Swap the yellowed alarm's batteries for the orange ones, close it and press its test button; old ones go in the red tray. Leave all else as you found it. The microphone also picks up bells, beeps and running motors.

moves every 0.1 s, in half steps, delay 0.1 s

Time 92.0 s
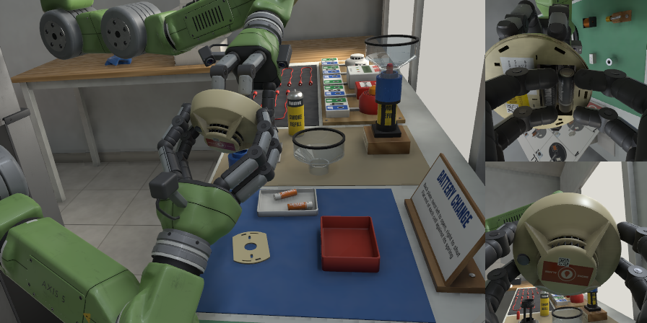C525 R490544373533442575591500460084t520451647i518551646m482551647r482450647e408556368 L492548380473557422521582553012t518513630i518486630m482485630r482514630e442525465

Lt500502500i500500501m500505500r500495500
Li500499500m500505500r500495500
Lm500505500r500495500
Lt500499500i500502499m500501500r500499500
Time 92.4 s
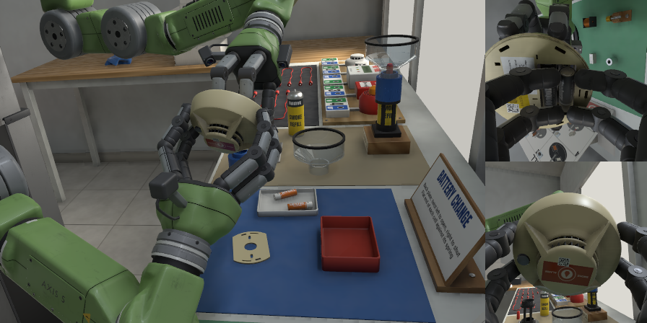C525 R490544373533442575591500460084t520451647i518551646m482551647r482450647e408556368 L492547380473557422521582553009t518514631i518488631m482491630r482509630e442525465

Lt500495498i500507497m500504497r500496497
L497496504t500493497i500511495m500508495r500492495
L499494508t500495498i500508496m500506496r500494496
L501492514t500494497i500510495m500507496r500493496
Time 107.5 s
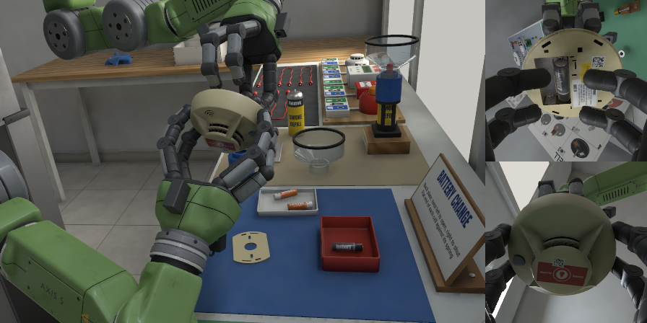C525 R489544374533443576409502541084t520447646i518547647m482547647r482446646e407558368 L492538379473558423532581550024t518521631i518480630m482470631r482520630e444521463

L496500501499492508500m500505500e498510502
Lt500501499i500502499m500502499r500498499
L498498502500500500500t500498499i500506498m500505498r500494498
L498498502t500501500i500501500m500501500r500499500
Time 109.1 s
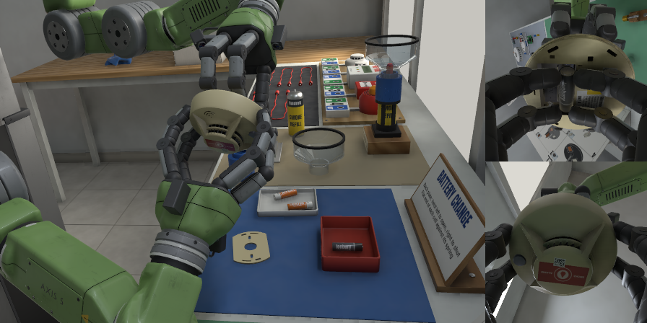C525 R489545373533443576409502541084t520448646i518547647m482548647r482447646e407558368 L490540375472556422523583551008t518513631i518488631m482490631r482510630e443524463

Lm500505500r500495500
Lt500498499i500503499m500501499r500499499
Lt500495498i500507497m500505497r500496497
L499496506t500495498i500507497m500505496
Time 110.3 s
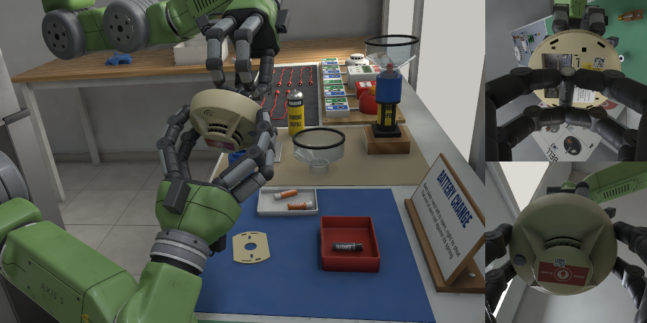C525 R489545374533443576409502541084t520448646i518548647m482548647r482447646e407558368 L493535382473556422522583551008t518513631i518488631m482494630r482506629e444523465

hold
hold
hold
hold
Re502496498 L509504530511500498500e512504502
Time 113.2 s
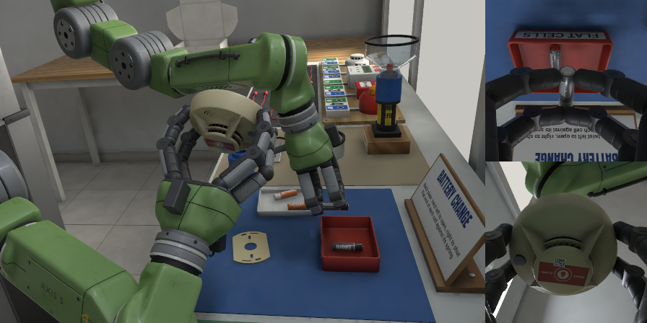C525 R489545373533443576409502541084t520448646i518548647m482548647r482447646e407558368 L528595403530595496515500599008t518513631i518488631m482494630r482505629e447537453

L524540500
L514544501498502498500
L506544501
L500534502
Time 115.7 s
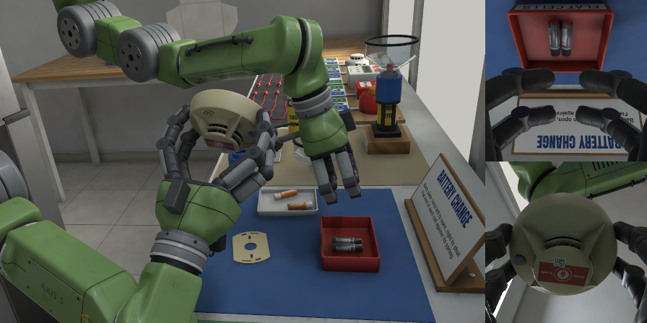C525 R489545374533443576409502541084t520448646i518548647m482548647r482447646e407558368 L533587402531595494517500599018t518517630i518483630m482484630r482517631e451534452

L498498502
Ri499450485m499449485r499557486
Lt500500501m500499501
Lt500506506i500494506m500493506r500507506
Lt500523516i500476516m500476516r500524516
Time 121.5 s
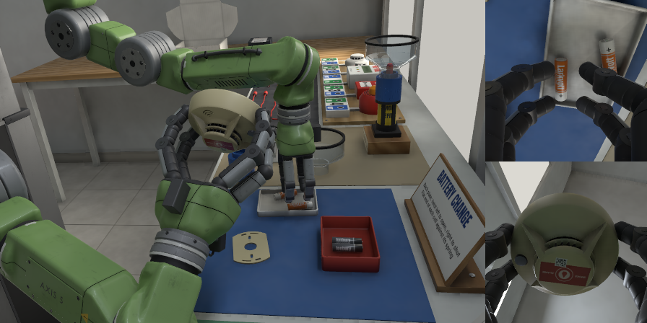C525 R489544374533443576409502541084t520449646i518549647m482549647r482448647e407558368 L515605435500600500493500600020t518519647i518482646m482482646r482518647e445539467

Ri498450486m498449486r498557486 L500514502
Ri498450486m498449486r498557486 L499506508
Ri498450486m498449486r498557486 L496500513
Ri498450486m498449486r498557486 L495498517
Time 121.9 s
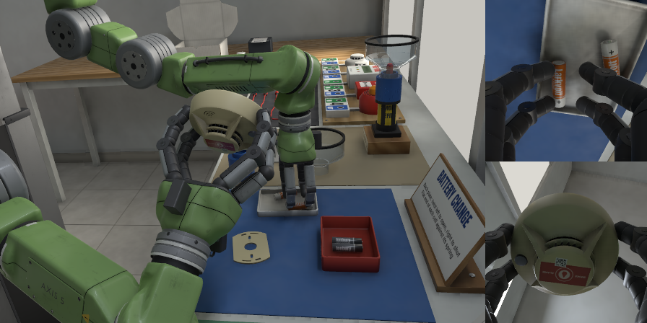C525 R489545374533443576409502541084t520449646i518549647m482549647r482448647e407558368 L516608436500600500493500600020t518519647i518482646m482482646r482518647e445541467

Ri498450486m498449486r498557486 L497498518
Ri498450486m498449486r498557486 L499498516
Ri498450486m498449486r498557486 L497500516
Ri498450486m498449486r498557486
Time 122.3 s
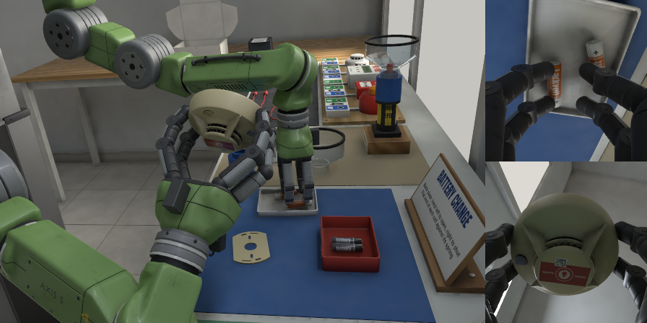C525 R489545374533443576409502541084t520449646i518549647m482549647r482448647e407558368 L515608439500600500493500600020t518519647i518482646m482482646r482518647e444541469

Ri498450486m498449486r498557486 L499500504500500502500
Ri498450486m498449486r498557486 L501494494499500514500
Ri498450486m498449486r498557486 L503490486499500526500
Ri498450486m498449486r498557486 L503486486498500534500
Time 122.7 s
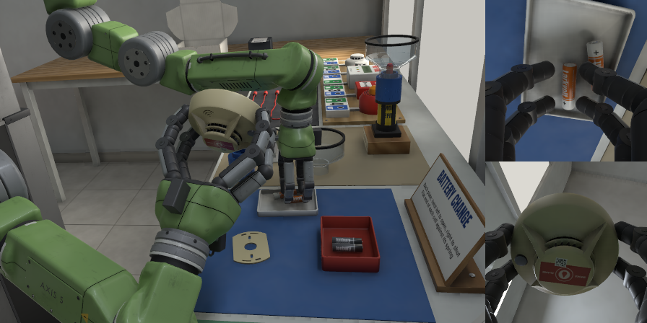C525 R489544374533443576409502541084t520449646i518549647m482549647r482448647e407558368 L515608440495600500493500600020t518519647i518482646m482482646r482518647e446540468

Ri498450485m498449485r498557486 L499482494497500536500t500502500i500497500m500497500r500503500
Ri498450485m498449485r498557486 L500472498497500536500t500504500i500495500m500495500r500505500
Ri498450486m498449486r498557486 L500466502498498532500t500504500e572448487
Ri498450486m498449486r498557486 L498476502499500518500e542470491
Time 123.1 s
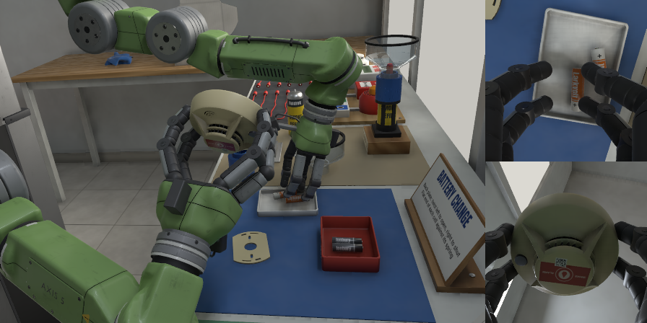C525 R489545374533443576409502541084t520449646i518549647m482549647r482448647e407558368 L515603437466594498493500600026t518521647i518479646m482479646r482521647e463529464

Ri498450486m498449486r498557486 L496490501499500506500e517490497
Ri498450486m498449486r498557486 L496496501e506498499
Ri498450486m498449486r498557486 Le504500499
Ri498450486m498449486r498557486
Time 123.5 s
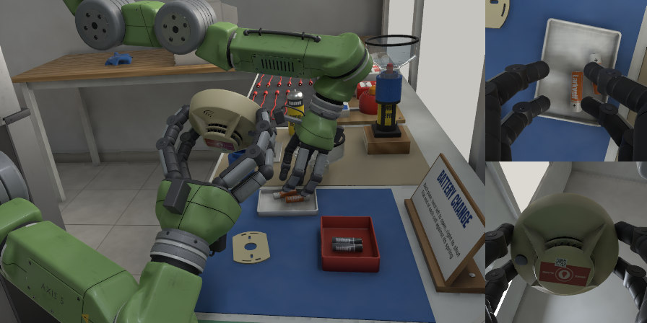C525 R489545374533443576409502541084t520449646i518549647m482549647r482448647e407559368 L515601437461592497493500600030t518523647i518477646m482477646r482523647e468525463

Ri498450486m498449486r498557486
Ri498450486m498449486r498557486 L500502502500502500500t500497500i500503500m500502500r500497500
Ri498450486m498449486r498557486e504496499 L499510508500506500500t500495500i500505500m500505500r500495500e504516501
Ri498450486m498449486r498557486e504494499 L497520516500510500500t500499500i500501500m500501500r500498500e502528502
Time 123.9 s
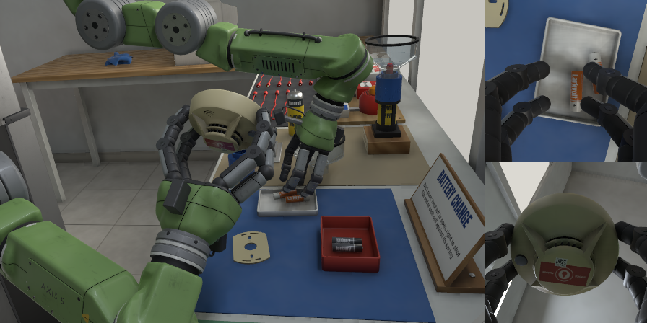C525 R489545374533443576409502541084t520449646i518549647m482549647r482448647e407558368 L515601438461592498494500600027t518521647i518478646m482478646r482522647e468525463

Ri498450486m498449486r498557486 L494526519500512500500t500495499i500506499m500506499r500493498
Ri498450486m498449486r498557486 L497526516500512500500t500499500i500502500m500502500r500499500
Ri498450485m498449485r498557486 L496522509500508500500t500497499i500504499m500504499r500496499
Ri498450485m498449485r498557486 L497514504t500501500i500499500m500500501r500501500
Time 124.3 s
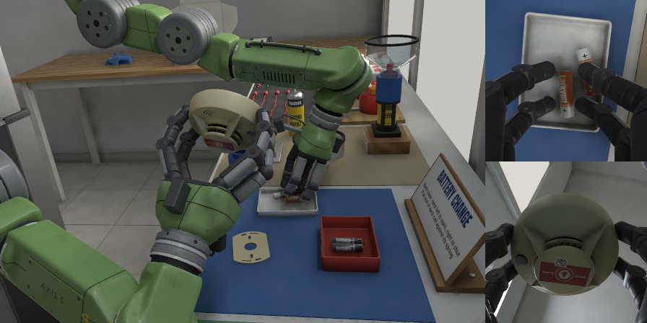C525 R489545374533443576409502541084t520449646i518549647m482549647r482448647e407558368 L515607441460592501502500600019t518517646i518483646m482482646r482517646e468530464

Ri498450486m498449486r498557486 L498508502r500501500
Ri498450486m498449486r498557486 L498504502
Ri498450486m498449486r498557486 Lm500499500
Ri498450486m498449486r498557486 L496502501
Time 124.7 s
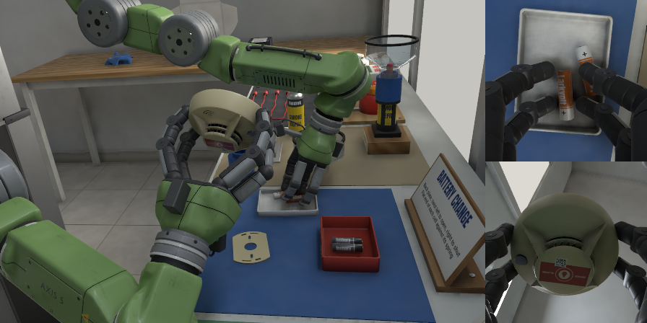C525 R489545374533443576409502541084t520449646i518549647m482549647r482448647e407558368 L515609441461592501503500600020t518518646i518482646m482483646r482518646e468531464

Ri498450486m498449486r498557486 Lt500498500i500501500m500502500r500498500
Ri498450486m498449486r498557486 Lt500496501i500504501m500504501r500496501
Ri498450486m498449486r498557486
Ri498450486m498449486r498557486 Lt500495500i500504500m500504500r500496500
Ri498450485m498449485r498557486 Lt500494500i500506500m500505500r500494500
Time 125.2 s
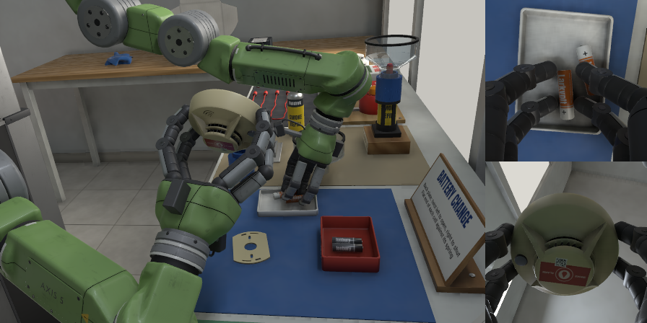C525 R489545374533443576409502541084t520449646i518549647m482549647r482448647e407558368 L515609441461592501503500600014t518515647i518484647m482485647r482515647e468531464

Ri498450485m498449485r498557486 Lt500494500i500506500m500506500
Ri498450486m498449486r498557486 Lt500494500i500505500m500501500r500499500
Ri498450486m498449486r498557486 Lt500495499i500506499m500500499r500500499
Ri498450486m498449486r498557486 Lt500499499i500502499m500504498r500496498
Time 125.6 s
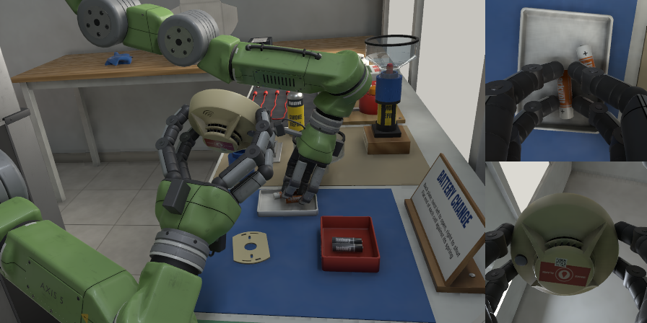C525 R489545374533443576409502541084t520449646i518549647m482549647r482448647e407558368 L515608441461592501503500600001t518508647i518490647m482487648r482514648e468531464

Ri498450486m498449486r498557486 Lt500497498i500506497m500509497r500491497
Ri498450486m498449486r498557486 Lt500496498i500506497m500510497r500490497
Ri498450486m498449486r498557486
Ri498450485m498449485r498557486 Lt500497499i500503499m500507498r500493498
Ri498450485m498449485r498557486 Lt500498499
Ri498450486m498449486r498557486
Ri498450486m498449486r498557486 L495498503
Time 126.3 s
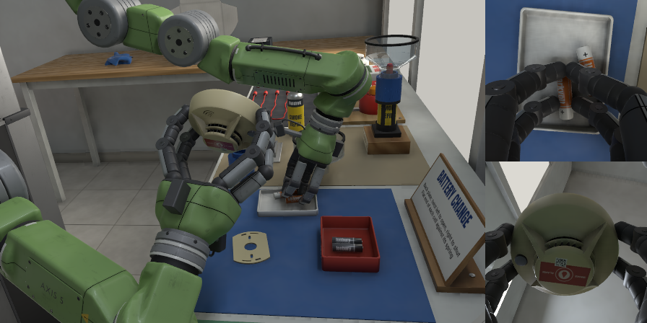C525 R489545374533443576409502541084t520449646i518549646m482549647r482448647e407558368 L515609441461592501503500600000t518506646i518493646m482487647r482513647e468531464

Ri498450486m498449486r498557486 L495494503
Ri498450486m498449486r498557486 L496488501
Ri498450486m498449486r498557486 L498480500
Ri498450485m498449485r498557486 L496476501
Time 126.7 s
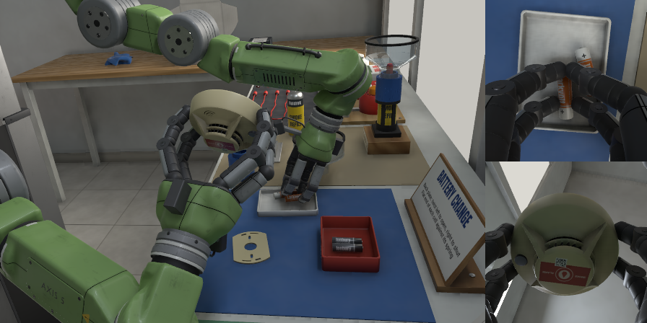C525 R489545374533443576409502541084t520449646i518549647m482549647r482448647e407558368 L515607441461592501503500600000t518506646i518493646m482487647r482513647e468530464

Ri498450485m498449485r498557486 L496476501
Ri498450486m498449486r498557486 L496484501
Ri498450486m498449486r498557486
Ri498450486m498449486r498557486
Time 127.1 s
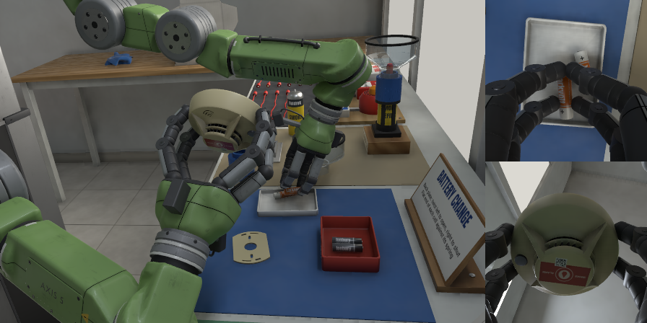C525 R489545374533443576409502541084t520449646i518549647m482549647r482448647e407558368 L515603441461592501503500600000t518506646i518493646m482487647r482513647e467529464

Ri498450486m498449486r498557486
Ri498450485m498449485r498557486
Ri498450485m498449485r498557486 L498498502
Ri498450486m498449486r498557486 L498488502498502500500
Ri498450486m498449486r498557486 L498470502498504500500
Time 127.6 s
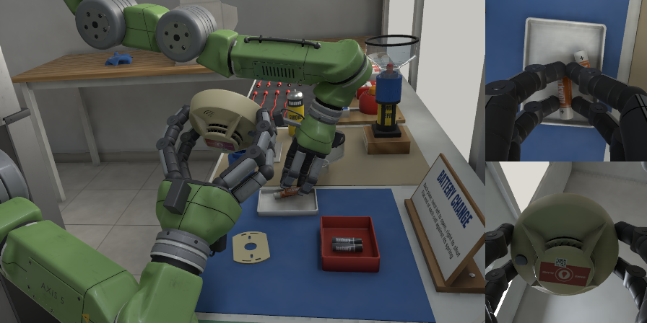C525 R489545374533443576409502541084t520449646i518549646m482549647r482448647e407558368 L515603441461592501503500600000t518506646i518493646m482487647r482513647e467528464

Ri498450486m498449486r498557486 L495444495494508499500
Ri498450485m498449485r498557486 L491422484486510499500
Ri498450485m498449485r498557486 L485410471479510502500e491464503
Ri498450486m498449486r498557486 L479412458473508503500e491472503
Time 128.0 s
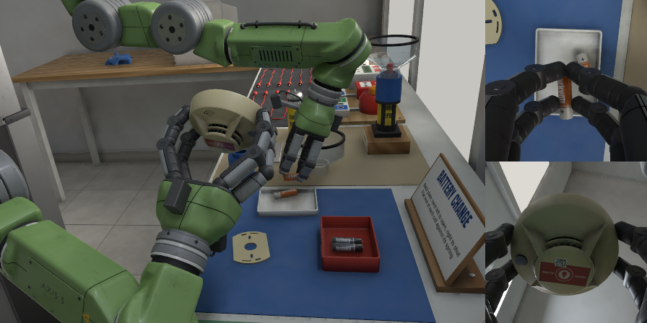C525 R489545374533443576409502541084t520449646i518549646m482549647r482448647e407558368 L514592439462592498508505600000t518506646i518493646m482487647r482513647e465524465

Ri498450486m498449486r498557486e504498499 L477416447467506502500
Ri498450486m498449486r498557486 L477420445465506502500
Ri498450485m498449485r498557486 L475420445465506502500e489476502
Ri498450485m498449485r498557486 L476418443465504500500e487482502
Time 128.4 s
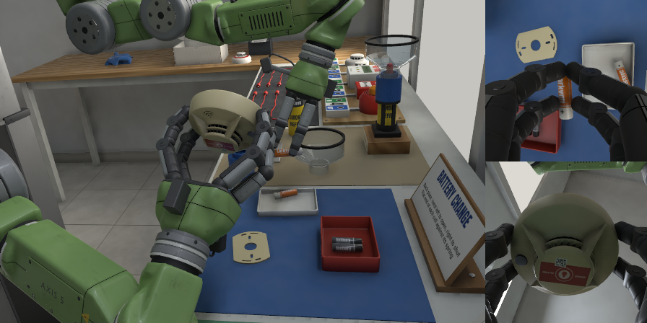C525 R489545374533443576409502541084t520449646i518549647m482549647r482448647e407558368 L510574428461590480513527595000t518506646i518493646m482487647r482513647e461517466

Ri498450486m498449486r498557486 L474422442464502497500
Ri498450486m498449486r498557486 L474426442460500497500
Ri498450486m498449486r498557486 L472432442458500494500
Ri498450485m497449485r497557486 L474436440457498490500
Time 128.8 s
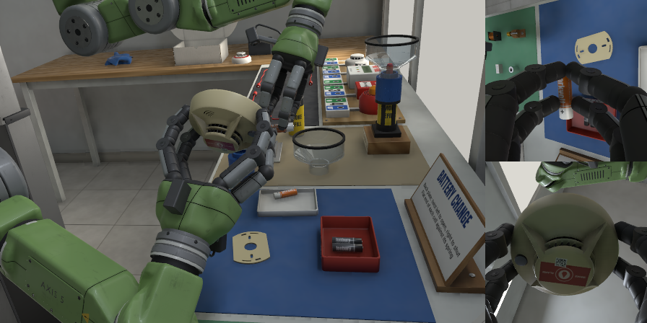C525 R489545374533443576409502541084t520449646i518549646m482549647r482448647e408557368 L506559416462584460516548586000t518506646i518493646m482487647r482513647e456515467

Ri497450485m497449485r497557486 L474438440457496490500
Ri497450486m497449486r497557486 L472438440457496488500
Ri497450486m497449486r497557486 L469442435464498487500
Ri497450486m497449486r497557486 L462448430472502489500
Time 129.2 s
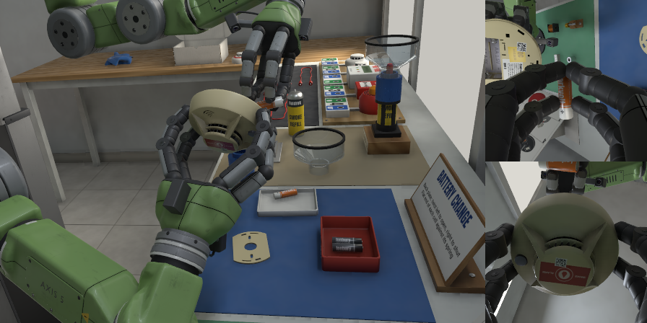C525 R489545374533443576409502541084t520449646i518549646m482549647r482448647e408557368 L500543400471568433520573565000t518506646i518493646m482487647r482513647e448520469

Ri497450485m497449485r497557486 L463460434481504491500
Ri497450485m497449485r497557486 L472474452489504492500
Ri497450486m497449486r497557486 L483486472
Ri497450486m497449486r497557486 L492496490498500498500
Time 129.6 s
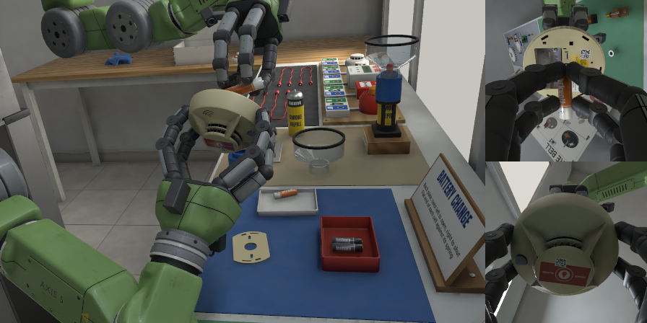C525 R489545374533443576409502541084t520449646i518549646m482549647r482448647e408557368 L494534387474560424527580554000t518506646i518493646m482487647r482513647e444523466

Ri497450486m497449485r497557486 L498498502
Ri497450486m497449485r497557486
Ri497450486m497449486r497557486
Ri497450486m497449486r497557486
